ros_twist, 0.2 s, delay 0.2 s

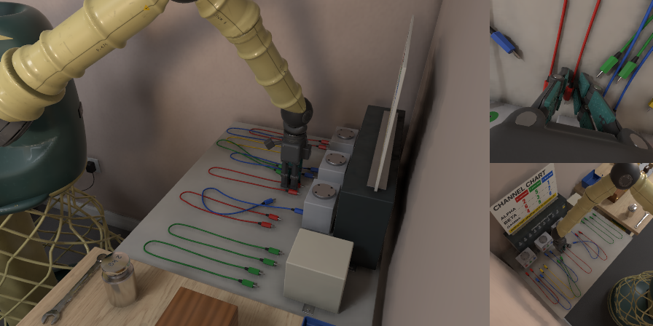R 779 -232 19, 0 0 -100, 60 80 0, 20. Base. Camera 401 -1113 709, 21 81 -55, 97 -26 0

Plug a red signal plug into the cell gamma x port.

twist: {linear: {x: 0.000, y: 0.000, z: 0.018}, angular: {x: 0.00, y: 0.00, z: 0.00}}
gripper: {position: 0.000}
cmd_vel: {linear: {x: 0.000, y: 0.000}, angular: {z: 0.00}}
